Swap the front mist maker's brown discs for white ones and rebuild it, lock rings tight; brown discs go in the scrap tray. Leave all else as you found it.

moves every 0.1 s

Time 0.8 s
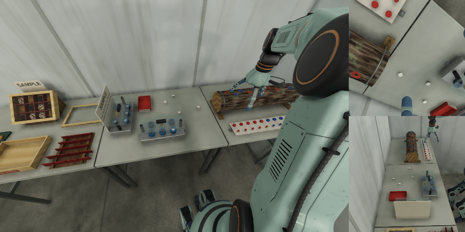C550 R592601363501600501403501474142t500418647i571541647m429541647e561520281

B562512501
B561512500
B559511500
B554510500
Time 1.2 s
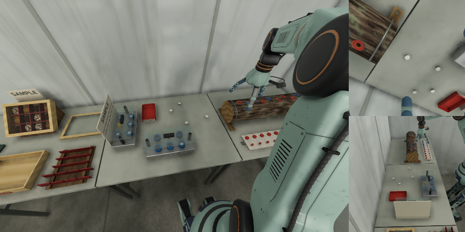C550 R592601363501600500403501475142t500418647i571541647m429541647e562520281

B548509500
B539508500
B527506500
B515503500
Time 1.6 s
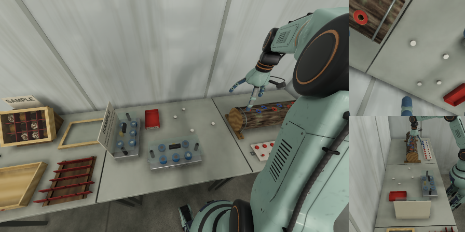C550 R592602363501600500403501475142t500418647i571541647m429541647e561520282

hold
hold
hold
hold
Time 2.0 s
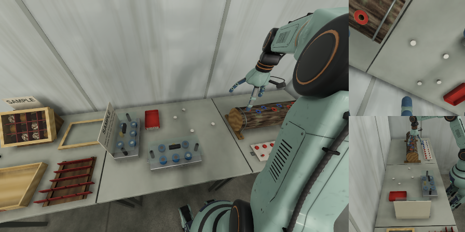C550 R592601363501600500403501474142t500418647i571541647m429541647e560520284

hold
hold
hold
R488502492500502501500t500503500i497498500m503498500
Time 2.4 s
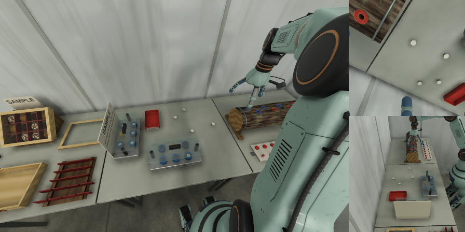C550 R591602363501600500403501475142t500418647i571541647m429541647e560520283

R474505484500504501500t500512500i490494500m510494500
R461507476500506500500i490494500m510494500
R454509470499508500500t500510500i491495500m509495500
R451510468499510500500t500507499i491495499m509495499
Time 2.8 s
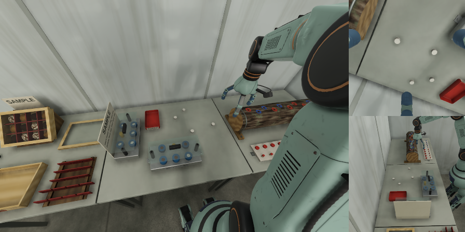C550 R574605352501600500401501485121t500431647i559534647m441534647e554515274

R450510468500511500500t500506500i491495500m509495500
R449510467500512501500t500505500i491495500m509495500
R449510467499512501500t500506500i496498500m504498500
R450510468499512501500t500507500i497498500m503498500
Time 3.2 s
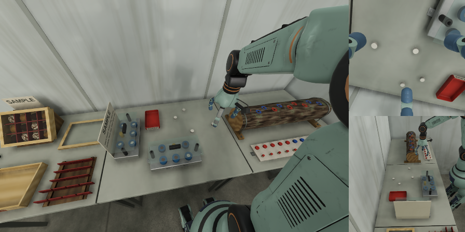C550 R551610338501600501400501503103t500438647i551529647m449529647e548510260

R450511469499513501500t500507501i487492500m513492500
R450511468499513501500t500501500i499499500m501499500
R450510468499512501500t500501500
R449510468499512500500
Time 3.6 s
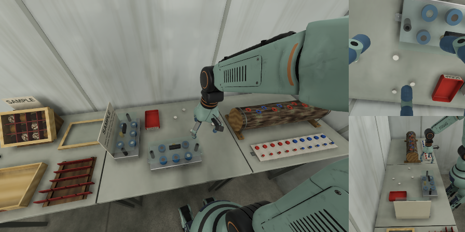C550 R529614324501600500402501522096t500442647i548527647m452527647e548509251

R450510469500511500500
R450510469500510501500
R453509470499509501500
R462507476499506501500
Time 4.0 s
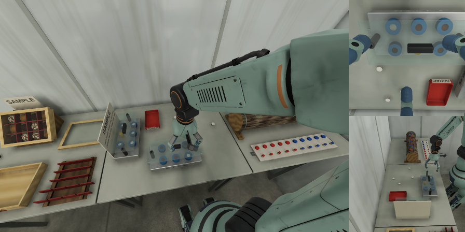C550 R508619310501600501407501536098t500443647i549528647m451528647e549508250

R473505484499504501500
R486503492
R495501498
hold
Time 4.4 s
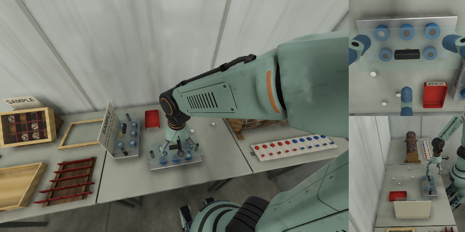C550 R503620307501600500408501538098t500443647i549528647m451528647e548509251

R500500501500500501500
hold
hold
R499502502500503500500t500506500i495497500m505498500
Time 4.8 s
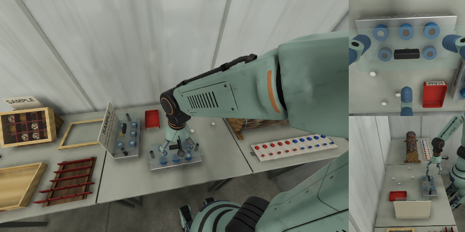C550 R503620307500600500408500539098t500443647i549528647m451528647e548509251

R499504505500507500500t500512500i490494500m510494500
R499505507500510500500i490494500m510494500
R498506508500513500500t500508500i490494500m510494500
R498506508500516500500t500511500i489494500m510494500
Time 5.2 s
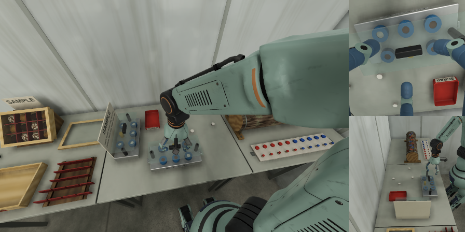C550 R502622310500600500416500554073t500455647i538522647m462522647e546509254

R498507508500517500500t500511500i489494500m511494500
R498507509500519500500t500508500i498499500m506497500
R498507509500519500500t500511497i486492496m515492496
R499506508500519500500t500504500i497498500m503498500
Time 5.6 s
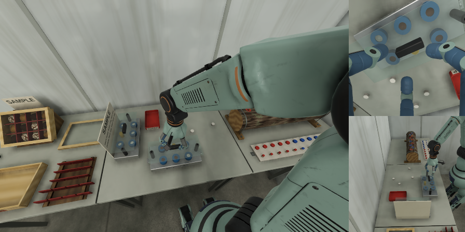C550 R501625314500600500434500576047t500468646i528516646m474515646e543510258

R499507508500520499500t500514496i482490494m516491494
R498507508500520499500t500499501i502502501m497502501
R498508508500519500500m496502501
R498508507501518500500
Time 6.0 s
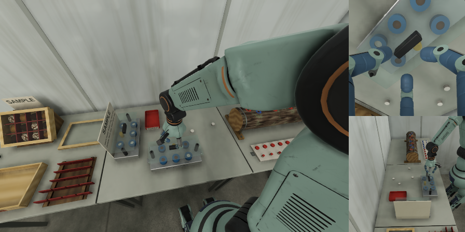C550 R501628317500600499456501590040t500471646i524514645m476514645e540511262

R499508505501517500500t500497501
R499508504500514500500
R500508503500511500500
R500507502500509500500
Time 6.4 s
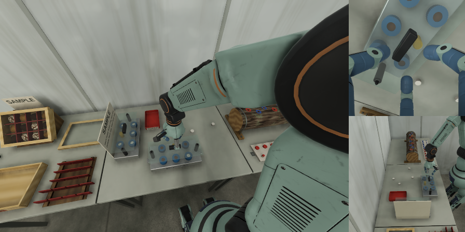C550 R500632319500600500477500597048t500468647i527516646m472516646e538512265

R500506501500506500500
R500503500500503500500
hold
hold
R500500500
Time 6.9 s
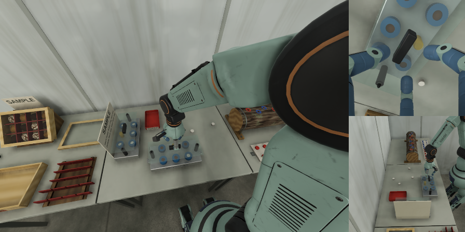C550 R500633320500600500483500599048t500468647i527516646m472516646e538513266

R500502500t500501500
R502514501t500506498i494496498m507496498
R503527501t500503500i498498500m502499500
R502528501t500508498i491494497m510495497
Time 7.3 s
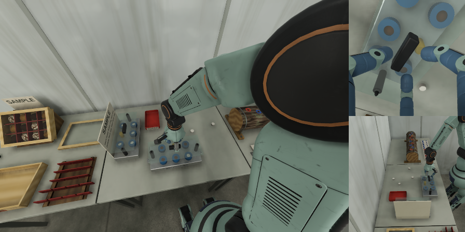C550 R501639320500600500483500599041t500472646i524514645m476514645e536514270

R501521500t500499501i502501501m499501501
R500511500i502501501
R500504500
hold
R500500500
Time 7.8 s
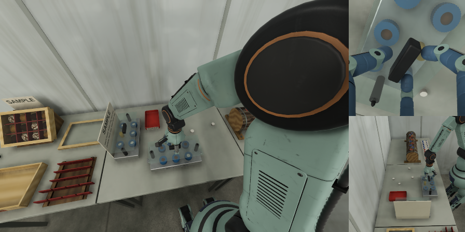C550 R501645320500600500483500598042t500471647i525515646m475515646e533516273

Rt500506500i496498500m504497500
Rt500512500i490495500m510494500
Ri490495500
Rt500503499i497498499m503498499
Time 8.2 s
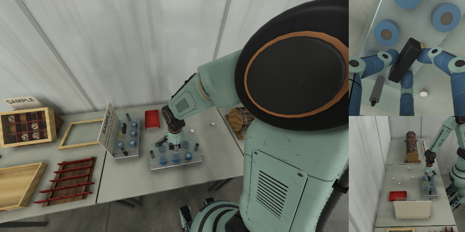C550 R501645320500600500483500598026t500480647i519511646m482511647e533516273

Rt500509496i489494495m511494495
Rt500516492i481489489m519488488
R500499500t500521489i476486485m524486484
R500492500i483487488m518487487
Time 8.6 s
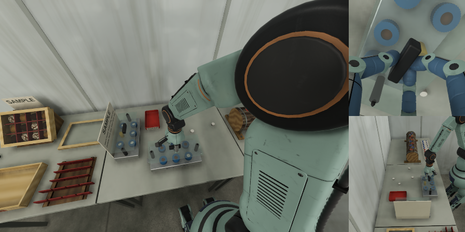C550 R501645320500600500483500598010t500482646i506509641m494509641e533516273

R500485500t500521489i486487489m515487489
R500480499
R500481499
R500487500
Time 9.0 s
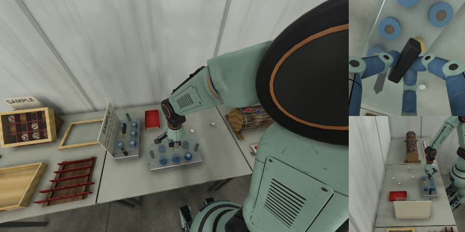C550 R501637320500600500483500598010t500482646i506509642m494509642e536514269

hold
hold
hold
R516498499500492500500
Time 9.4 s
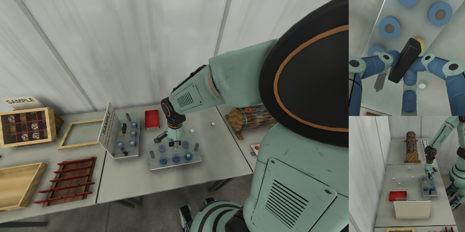C550 R502637320500600500481500598010t500482646i506509642m494509642e537514268

R533496499500482500500
R549494499500473501500
R560493499500467501500
R564493499500464500500
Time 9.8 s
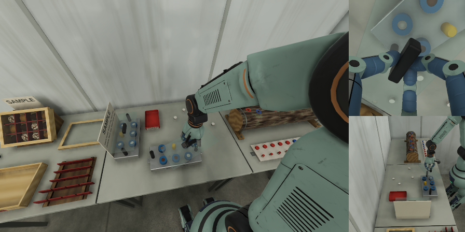C550 R524634319499600500442499582010t500482646i506509642m494509642e544511261

R564496500501462499500
R562504505501460499500
R556515509500460499500
R546531515500463499500
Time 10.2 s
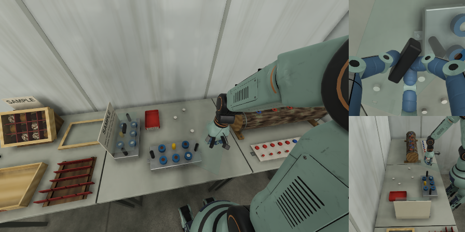C550 R550638322499600500407499535010t500482646i506509642m494509642e548511261

R535545520500468499500
R522554520500478499500
R510556518501489499500
R502547512
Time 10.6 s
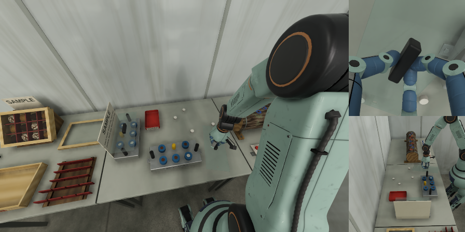C550 R558661330499600500400499509010t500482646i506509642m494509642e551520286

R499535505
R499524502
R500517501500501499500
R500509500
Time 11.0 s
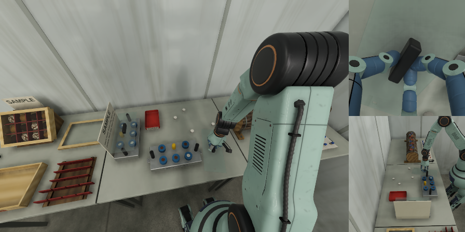C550 R558670331500600500400500509010t500482646i506509642m494509642e552528297

hold
hold
Rt500515493i490490493m510490493
Rt500505498i496497498m503496498
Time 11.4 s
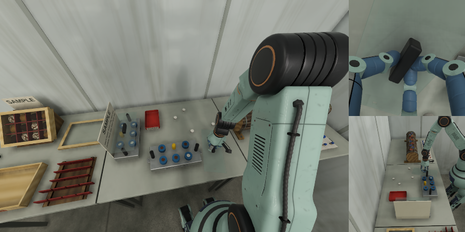C550 R558671331501600500400501509010t500482646i506509642m494509642e552528297

Rt500499500i501500500m499500500
Rt500497500i503501500m497501500
Rt500495500i504502500m496502500
Rt500491500i513504502m487505502
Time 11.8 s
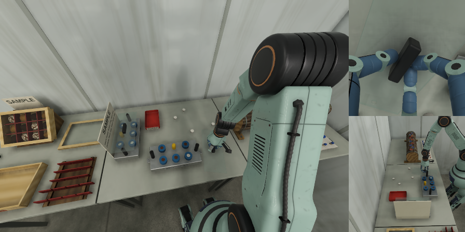C550 R558671331500600500400500509017t500478646i509511642m491511642e552528297

Rt500491500i515504503m484504503
Rt500496500i512503503m487503503
Ri507502502m493501502
Ri503501502
R500499500m499500501
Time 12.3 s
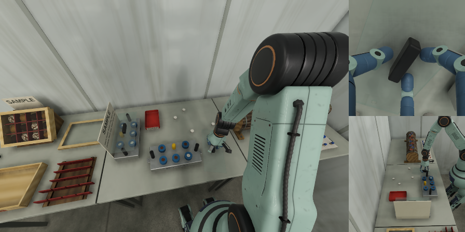C550 R558671331500600500400500509039t500472646i523514646m477514646e552528297

R500489500500502500500m499500501
R498477498500506500500t500496500i504502500m496502500
R491466491500519500500m496502500
R483463482500534500500
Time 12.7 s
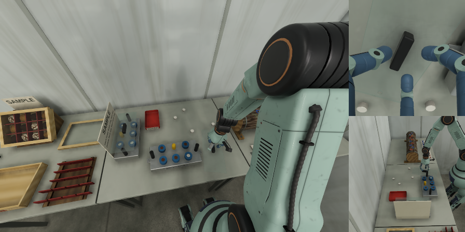C550 R556662329500600500403500523044t500470646i526516647m474515646e550522288

R475469474500543500500
R471479469499546500500i501500500
R475488474499539500500
R481494481499530500500
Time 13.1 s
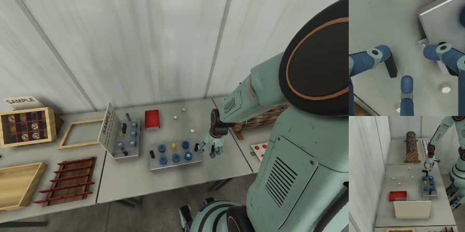C550 R546652319501600500430500572048t500468646i528516647m473516646e546514272

R485497485499525501500
R484498485500526501500
R476496482500535500500
R468494478499545500500
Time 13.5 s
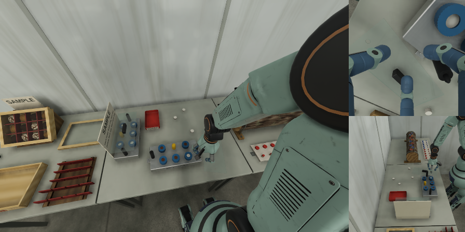C550 R537650310500600500474500597048t500468646i528516647m473516646e545512266

R464494480499549500500
R462494485500551500500
R460494491500551500500
R457494495500551501500
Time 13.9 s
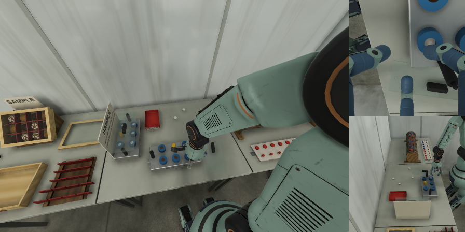C550 R520647304501600501547499588048t500468646i528516647m473516646e542511262

R455494500500551501500
R453493505500551500500
R449495508499551500500
R448497509500548501500
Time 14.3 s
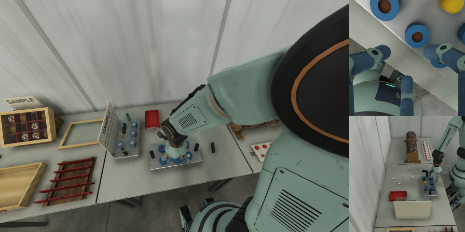C550 R500644305501600500595499531048t500468646i528516647m473516646e536513266

R458502507500537501500
R471506504500524501500
R485505503500513501500
hold
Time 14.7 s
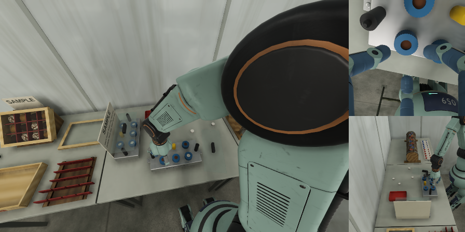C550 R486646307500600500600500491048t500468646i528516647m473516646e528516270

R500500500
hold
R500502500
R500511500
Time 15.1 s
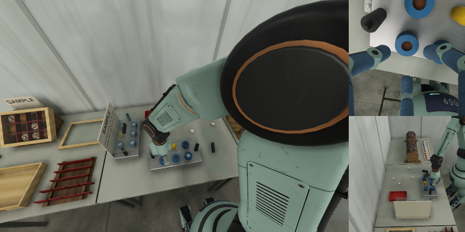C550 R486646307500600500600500491048t500468646i528516647m473516646e528517271

R500520500
R500523501
R500523501
R500520500
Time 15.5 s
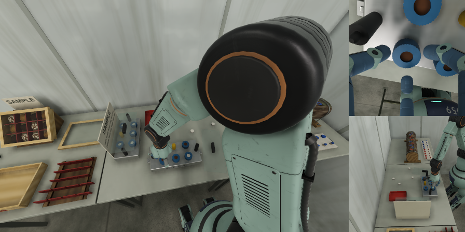C550 R486656308500600500600500491048t500468646i528516647m473516646e523520276

R500514500
R500507500
R500503500t500504500i496498500m504498500
hold
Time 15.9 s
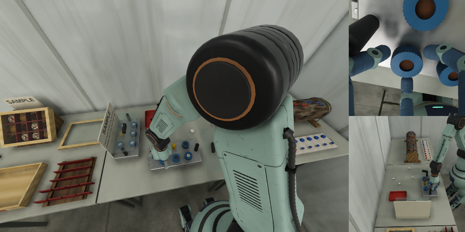C550 R486660307500600500600500491047t500469646i527516647m473516646e520522278

Ri496497500m504498500
Rt500504500i496497500m504498500
Rt500499500i500499500m500499500
Rt500511496i485492493m515491493
Rt500522490i472484483m528483483
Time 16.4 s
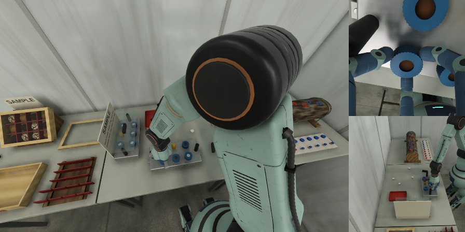C550 R486660307500600500600500491037t500473646i523513646m477513646e520522278

Rt500530484i464479474m537479474
R500499500500496500500i465480475
R500499500500475500500
R500499500500453500500t500522489i471484482m530483482
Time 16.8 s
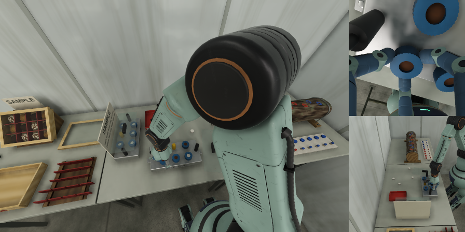C550 R486660308500600500599500516035t500475645i519514645m475510646e520523278

R500499500500443500500i474482483m532487482
R500499499500442500500t500518492i480485488m526489487
R501499499500451501500t500507498i492495497m510496497
R501499500501463500500t500499500i500502500m499499500
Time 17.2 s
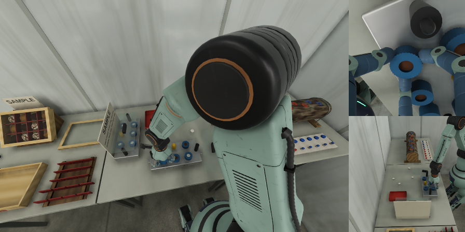C550 R486660308500600500559500581036t500473646i521514646m475511646e520522278

R501497499505482496500t500497500i501503500m497500500
R501495499511498492500i501503499m497501499
R501493500513503492500
R503494502512501493500m498501500
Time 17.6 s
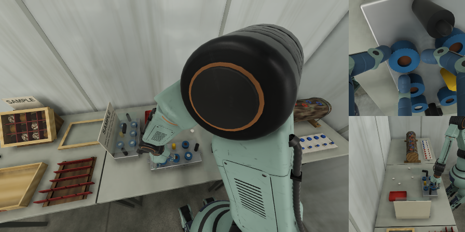C550 R486657308510598515553482583043t500469646i522516645m472511645e519521275

R512495502507500496500t500502499
R521496502
R524497508t500508497
R520498516t500511497
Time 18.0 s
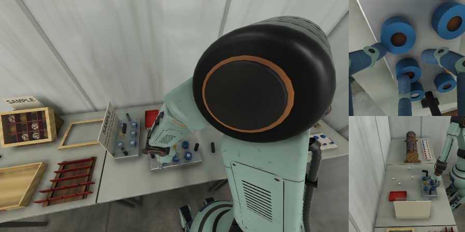C550 R494656310512597519552478583047t500464646i522517645m471512646e521519273

R509499524t500512496
R499499526t500510497
R488500522t500505499
R481500514t500497502i504500501m500502500
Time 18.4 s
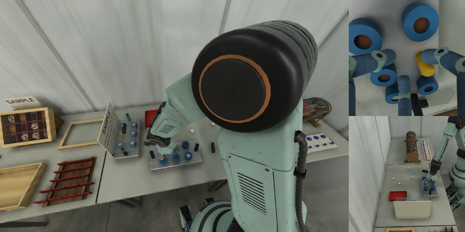C550 R492656319512597519552478583039t500476643i522517645m471512646e522521276

R478500504t500494503i505500501m501503500
R478500494t500493503m501503501
R484500486i503500501
R492500479t500494502
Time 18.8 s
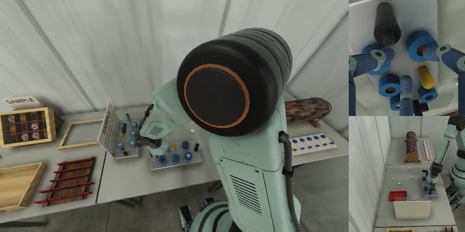C550 R485656317512597519552477582043t500474645i526516646m472515647e518523276

R502501476t500493502
R514501477t500491502
R524502484
R527503494t500496502
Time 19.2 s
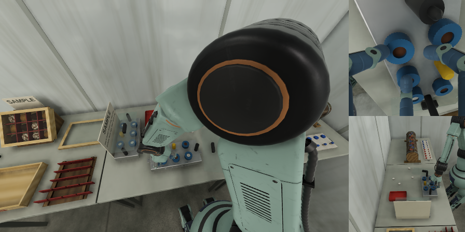C550 R488655309511598519553478582048t500467646i527517647m472515647e520520273

R524504506
R520504515
R512503523t500502501
R501503527t500504500
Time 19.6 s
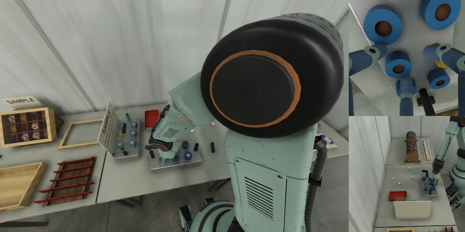C550 R496655314512598518551479583049t500466647i527517647m472515647e523519274

R487502525t500504500
R477501518
R476501505
R478500494
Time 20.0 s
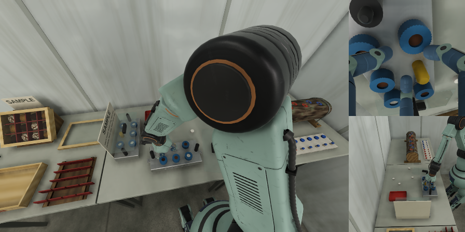C550 R489655320512597519552478583046t500471647i527517647m472515647e520522277

R484500485
R491500478t500494501
R502500475
R512501477t500491502
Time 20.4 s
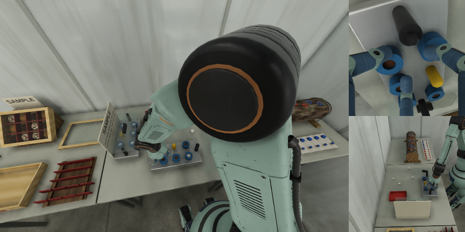C550 R484655311511597520553477582047t500469646i527517647m472515647e518521274

R513502486t500494501
R508503495
hold
hold
